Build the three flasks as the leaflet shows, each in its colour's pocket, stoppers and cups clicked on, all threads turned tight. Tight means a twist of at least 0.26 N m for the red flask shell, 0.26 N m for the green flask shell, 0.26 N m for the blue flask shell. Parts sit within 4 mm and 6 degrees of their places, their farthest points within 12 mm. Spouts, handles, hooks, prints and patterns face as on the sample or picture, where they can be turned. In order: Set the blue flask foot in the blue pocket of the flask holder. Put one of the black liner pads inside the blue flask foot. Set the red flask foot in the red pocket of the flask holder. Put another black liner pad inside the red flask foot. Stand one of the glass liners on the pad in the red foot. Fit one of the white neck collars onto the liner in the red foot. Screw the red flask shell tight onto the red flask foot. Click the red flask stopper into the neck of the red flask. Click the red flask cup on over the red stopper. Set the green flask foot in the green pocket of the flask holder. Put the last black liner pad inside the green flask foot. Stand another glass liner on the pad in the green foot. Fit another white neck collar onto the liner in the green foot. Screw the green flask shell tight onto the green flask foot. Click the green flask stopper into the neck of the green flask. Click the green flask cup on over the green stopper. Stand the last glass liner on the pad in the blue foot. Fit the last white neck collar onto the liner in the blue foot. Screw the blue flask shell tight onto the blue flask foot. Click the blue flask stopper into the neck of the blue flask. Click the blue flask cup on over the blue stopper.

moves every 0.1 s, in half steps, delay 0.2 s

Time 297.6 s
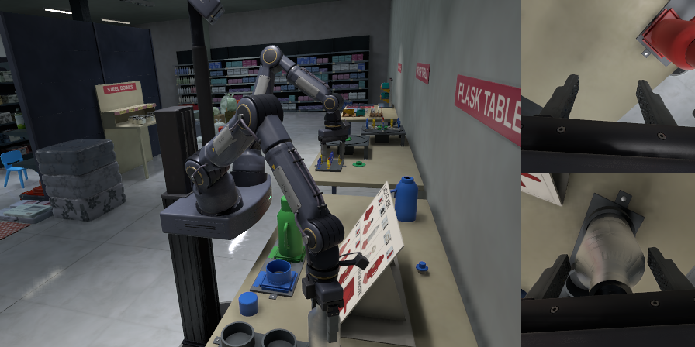C517 R525642412500600500520500402080e496525457 L568596592500600500404500471067e512493625

hold
R499498501500500500491
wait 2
R499490501
R499478501e502490510
R499450501
R497424506
R493416521
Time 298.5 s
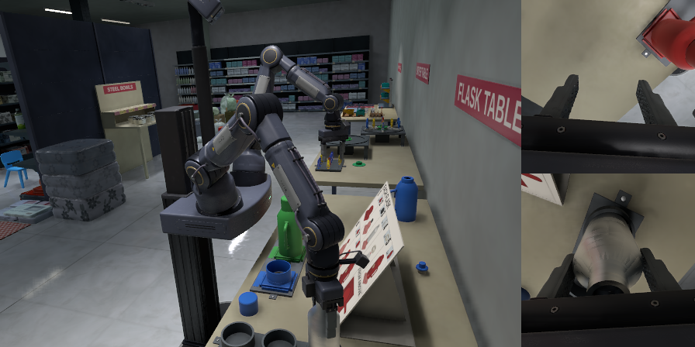C517 R525639412500600500519500402072e495523459 L568596592500600500404500471067e512493625

R488430538
R481454565
R476474588
R470486602
R469490604
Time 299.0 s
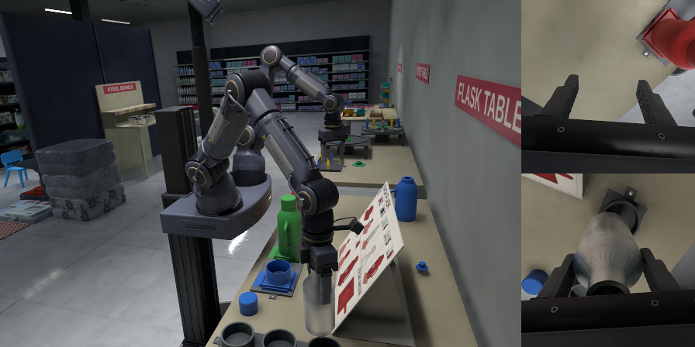C517 R522622423500600499519499402072e487507469 L568596592500600500404500471067e512493625

R469492604
R470492602
R469490604
R469490604e475472546
R470492605
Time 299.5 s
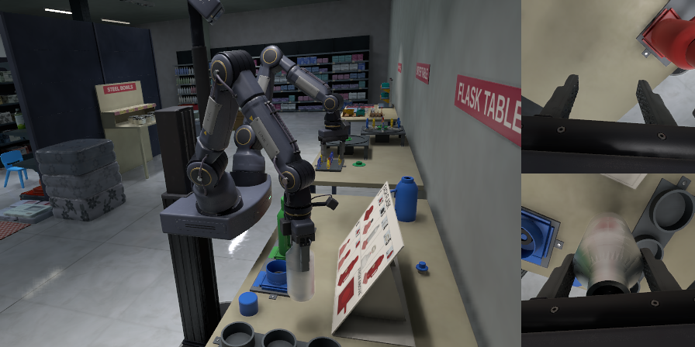C517 R515620451500600499519499402072e478497481 L568596592500600500404500471067e512493625

R472492604
R469492604
R469494601
R473504588
R478518574
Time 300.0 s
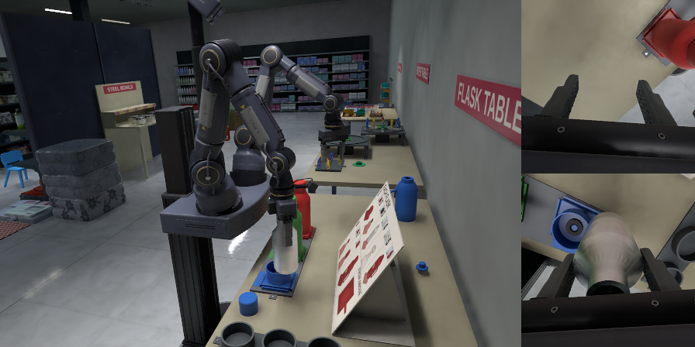C517 R507619479500600499519499402072e471491493 L568596592500600500404500471067e512493625

R486536545
R493546521
R496538504
R497520500
R497506500
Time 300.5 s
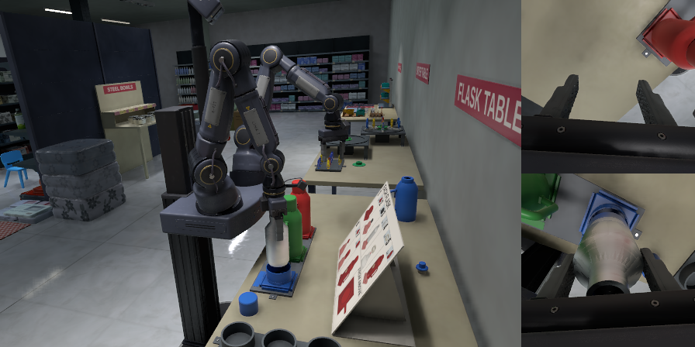C517 R503627493500600499519499402072e483494497 L568596592500600500404500471067e512493625

hold
hold
hold
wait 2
R499502499
R499508499
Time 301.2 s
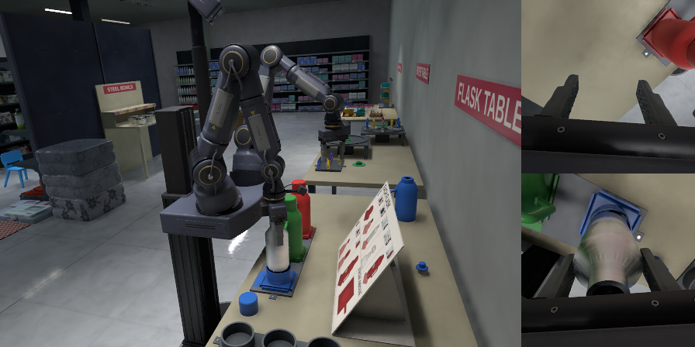C517 R503629493500600500520500402072e484494497 L568596592500600500404500471067e512493625

R500510500
R500508500
R497508500
R497510500
R499510501
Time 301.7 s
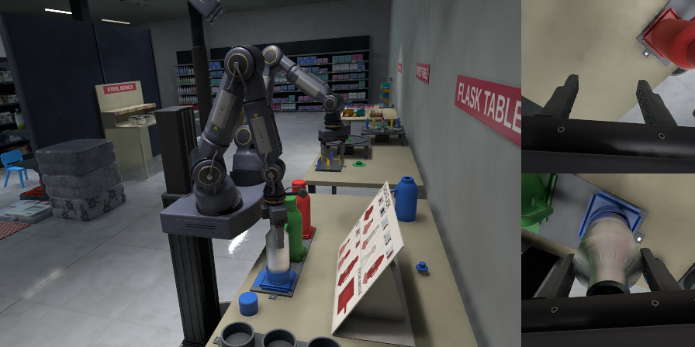C517 R503632493500600500520500402072e488496496 L568596592500600500404500471067e512493625

R499510501
R499508501
R497508500
hold
R499500501
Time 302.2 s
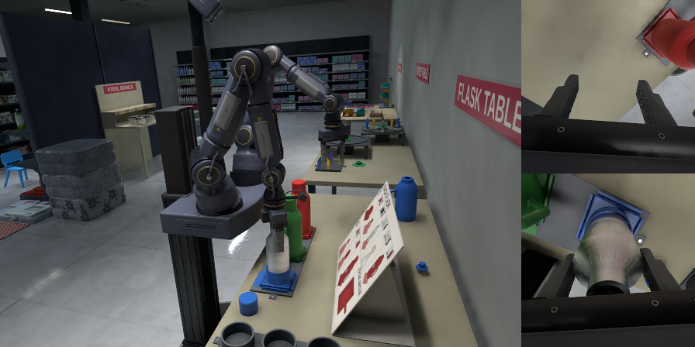C517 R503635493500600499520499402072e493499496 L568596592500600500404500471067e512493625

hold
hold
R497500500500500500512
hold
hold
hold
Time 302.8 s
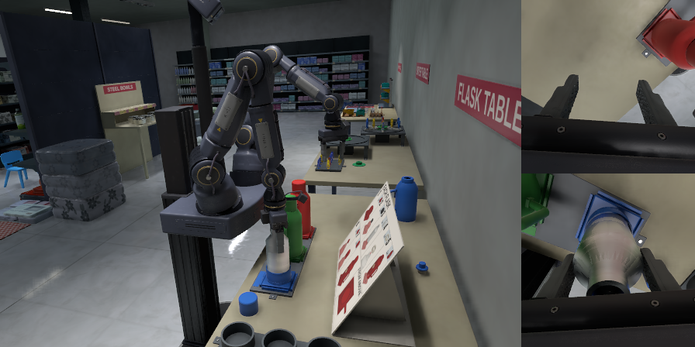C517 R503635493500600499520499402072e493499496 L568596592500600500404500471067e512493625

hold
hold
hold
R500498500
hold
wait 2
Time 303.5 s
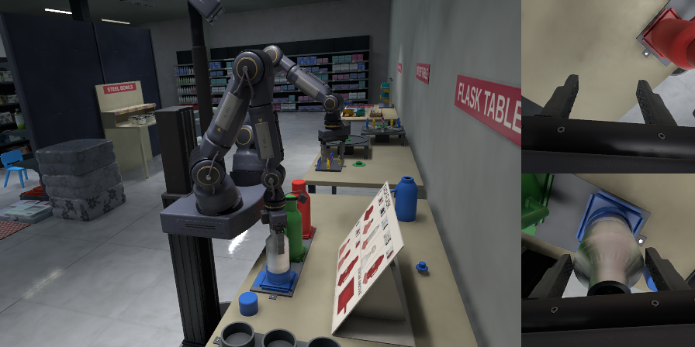C517 R503635493500600499520499402084e493499496 L568596592500600500404500471067e512493625

hold
hold
R497500500
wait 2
R499490499
R497476500
R497448500
R499418499
R500402500
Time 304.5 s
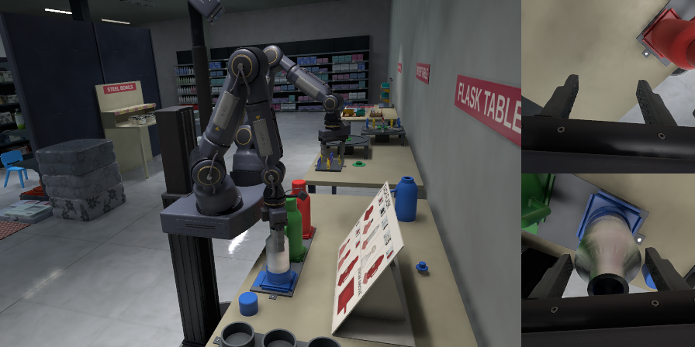C517 R503629493500600499519499402084e485494497 L568596592500600500404500471067e512493625

R501398496
R514412477501496499500
R528440454501490499500
R546468433501486496500
R558488417501482493500
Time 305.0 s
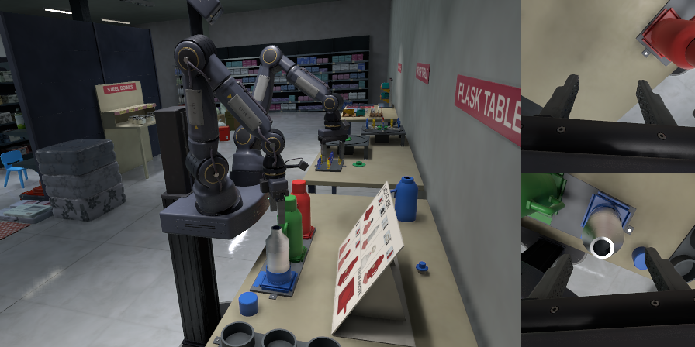C517 R507606488501600500523500403084e454489492 L568596592500600500404500471067e512493625

R562496410501480493500
R564498406501480493500
R561498409501480493500
R562498407501480493500
R562498410501480493500
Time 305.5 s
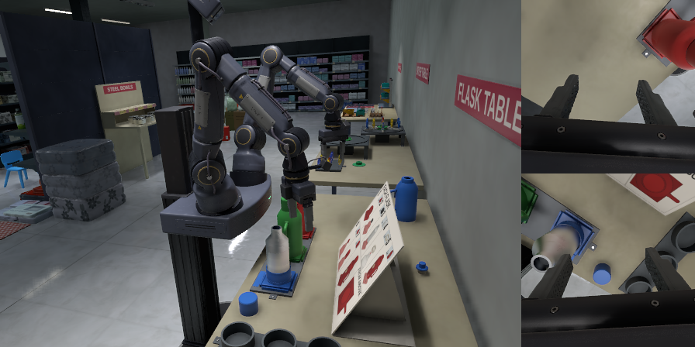C517 R524604463506600503540501408084e470492488 L568596592500600500404500471067e512493625

R562500410501480493500e563536464
R562500410503480491500e562542460
R561498412504480493500
R560502410503480494500
R560510413503480494500
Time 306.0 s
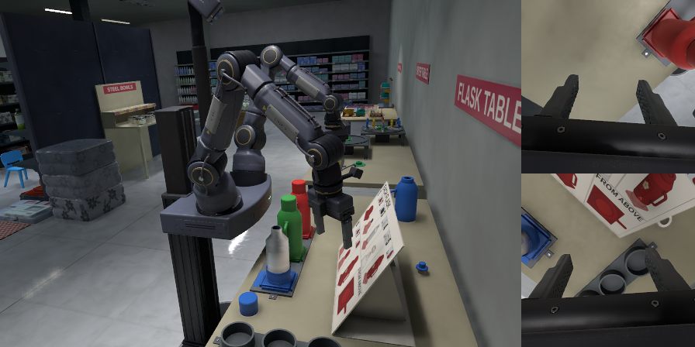C517 R541605438511599509557501418084e487502477 L568596592500600500404500471067e512493625

R558528417503482494500
R551546424503484494500
R542564440503486494500
R531580457500490494500
R517594474
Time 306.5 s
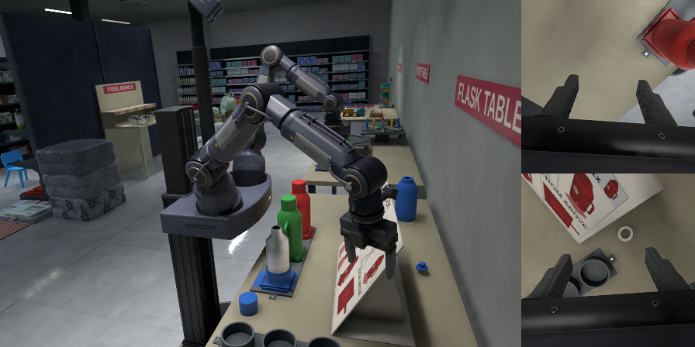C517 R556615417513598515570501428084e500524461 L568596592500600500404500471067e512493625

R508606489499498499500
R506608494
R504608496e524576484
R501602496499500499500e521576487
R500590497e515572487
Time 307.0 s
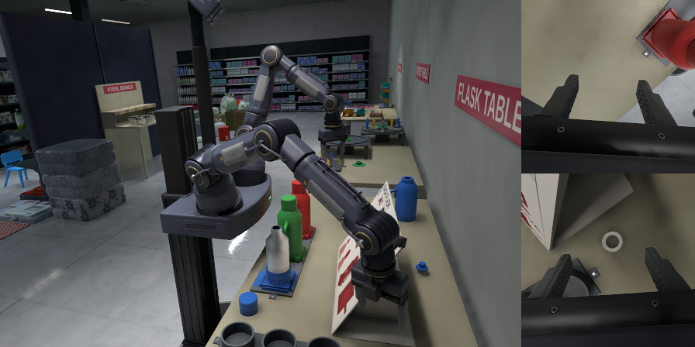C517 R559643412514598515572500430084e507545454 L568596592500600500404500471067e512493625

R500562500e508552491
R500530500e506530494
R499510501e503514497
Re501504499
hold
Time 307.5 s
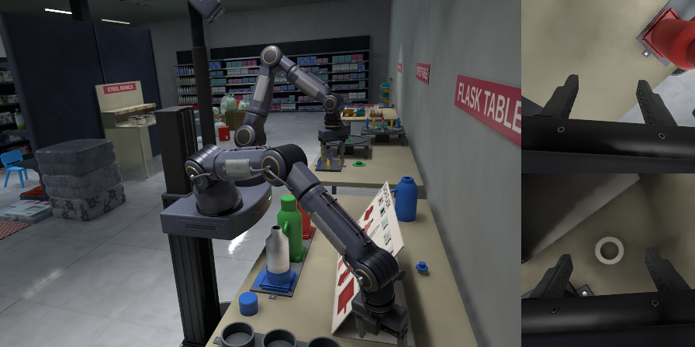C517 R559658412514598515572500430084e508556452 L568595592500600500404500471067e512493625

R499496501501498499500
R499498501
R499498501500500500500
hold
R499500501500500500475
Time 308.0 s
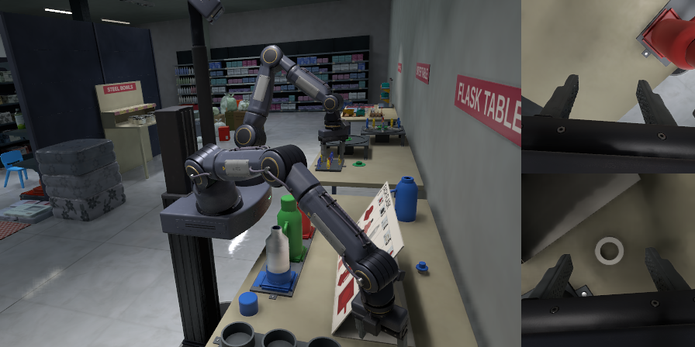C517 R559658412515598515572500431084e508556452 L568596592500600500404500471067e512493625

R499514501
R500528500
R501536501
R501536501
R499524501
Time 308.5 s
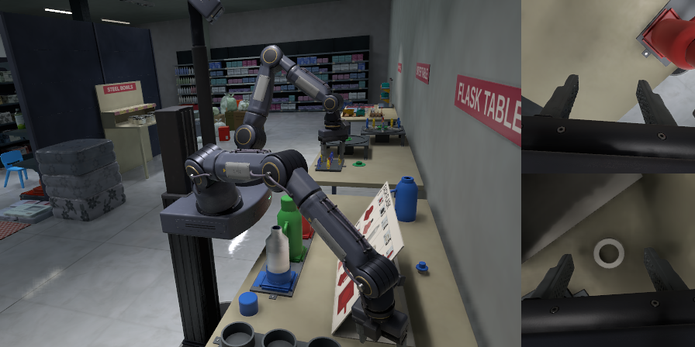C517 R560664412514598515572500431067e509561451 L568596592500600500404500471067e512493625

R499514501
R499506501
hold
hold
hold
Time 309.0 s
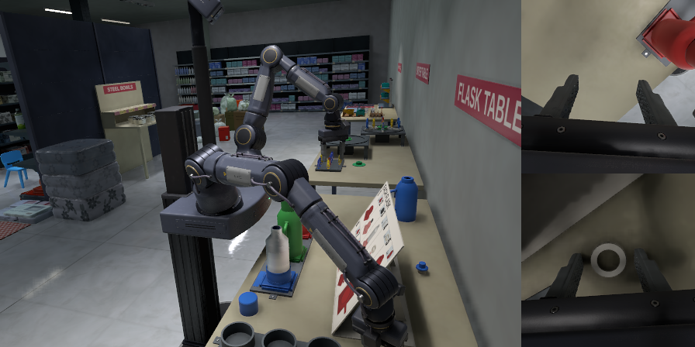C517 R560668412514598515572500431059e509565451 L568596592500600500404500471067e512493625

hold
R499496501
hold
hold
hold
R499498501500500500477
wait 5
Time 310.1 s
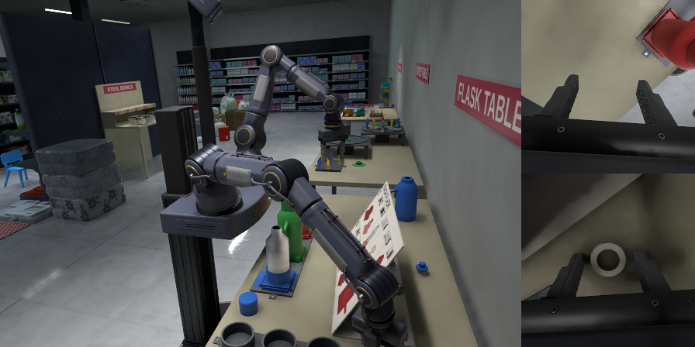C517 R560668412514598515572500431045e509565451 L568596592500600500404500471067e512493625

R499496501500500500493
hold
R499498501
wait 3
R499482501
R499462501
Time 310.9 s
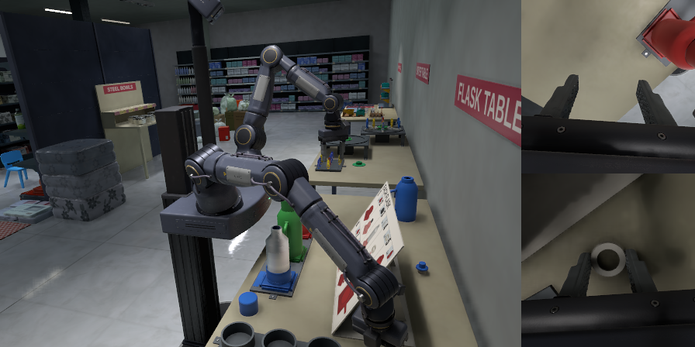C517 R560668412514598515572500431040e509565451 L568596592500600500404500471067e512493625

R500444503
R499436504
R497444503
R497462500
R499480501
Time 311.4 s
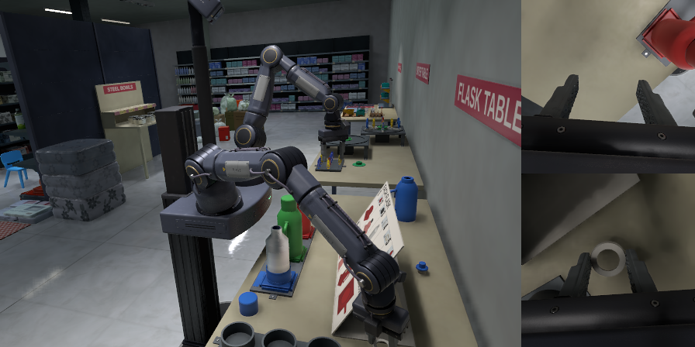C517 R560656412515598515572500431040e508554452 L568596592500600500404500471067e512493625

hold
hold
hold
B499501496
B498506485
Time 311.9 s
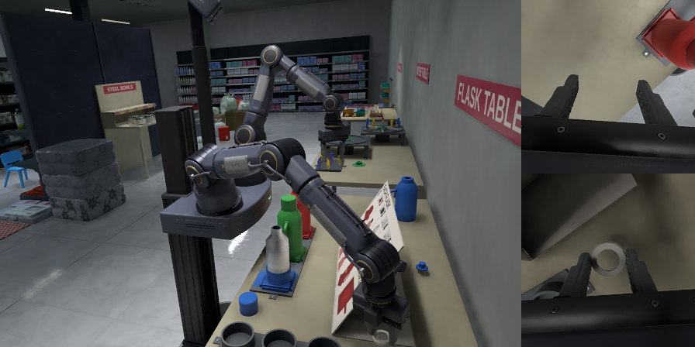C517 R560653412514598515572500431040e507552452 L568596592500600500404500471067e512493625

B496513470
B494520455
B492524444
B491528435
B491530431
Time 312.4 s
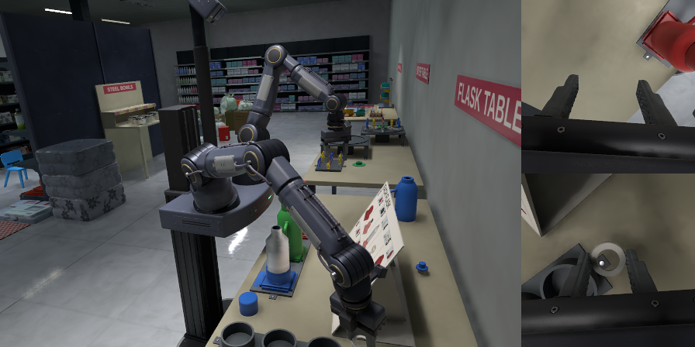C517 R539653408516598513563500422040e492552455 L571596585500600500401500484067e520493625

R500498500 B491530429
B492528434
B493524444
B494520453
B495514466
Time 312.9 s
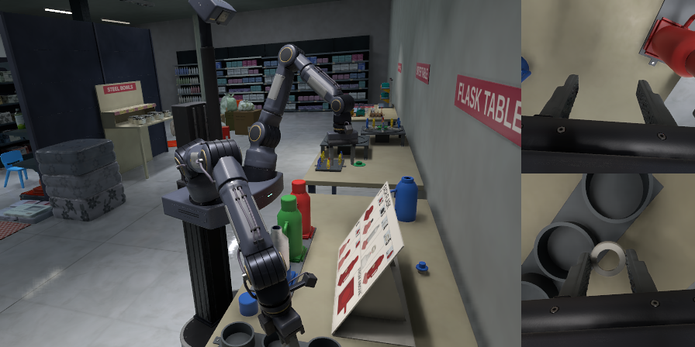C517 R499652407519598509542500409040e466552464 L573596572500600500400500509067e534493623

B497507483
R499498501499500501500
hold
hold
hold
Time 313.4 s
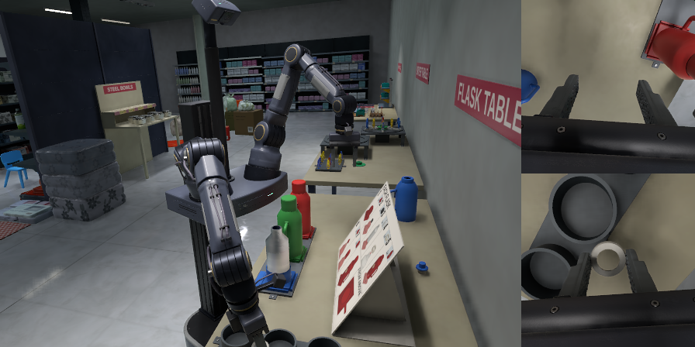C517 R489653409519598507536500407040e459552468 L573596568500600500401500515067e537493622

R499496504
R500494508
R503486517
R508470541
R511454566
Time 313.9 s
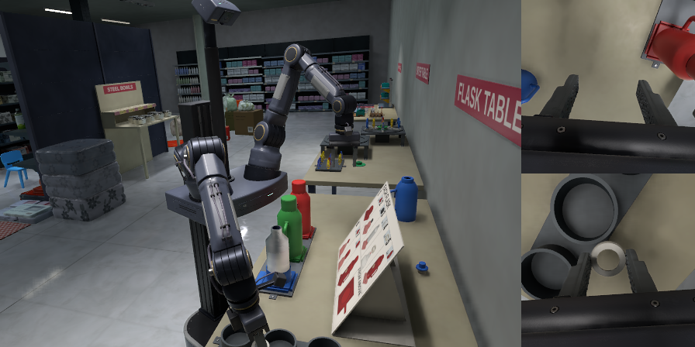C517 R489651410519598507536500407040e459549468 L573596568500600500401500515067e537493622

R514442583
R512440590
R514442595
R515444593
R517444597
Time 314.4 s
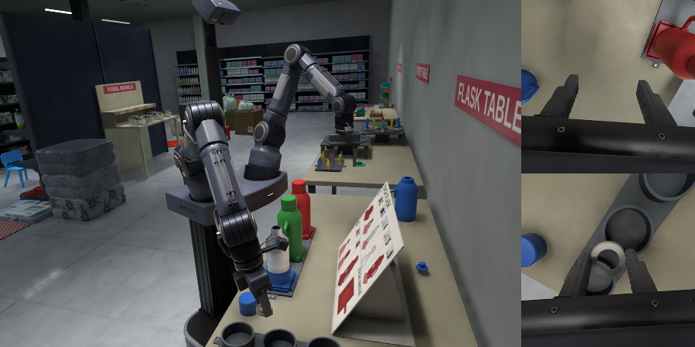C517 R493637432519598506536499407040e459525480 L573596568500600500401500515067e537493622

R514450597
R514454597e498440559
R517452600e497442564
R518452602e491448564
R515456602e485452561
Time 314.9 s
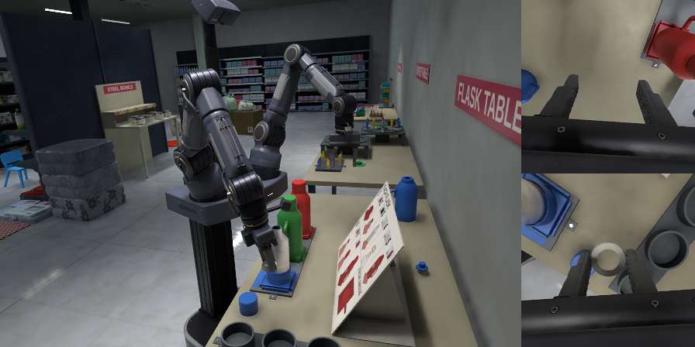C517 R498624458519598507535499406040e457506496 L573596568500600500401500515067e537493622

R514458600501500499500e484458560
R517462600
R515474593
R514486583
R508496558
